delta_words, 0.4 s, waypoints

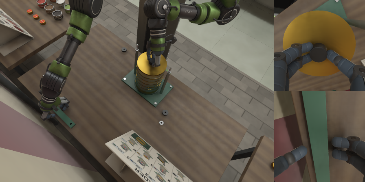R -352 846 306, 0 100 0, 66 0 75, 39, tips 0 -29 129, 12 28 130, -12 27 130. L 108 629 487, -1 100 3, 24 3 -97, 23, tips 0 20 145, 12 -20 147, -12 -19 147. Base. Camera 851, 5 89 46, 100 -6 0

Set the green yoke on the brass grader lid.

R down 6 tipaway 0 close 15t500508500i500492501m500492501 L down 4 open 5t500503500i500497500m500497500 B500500500
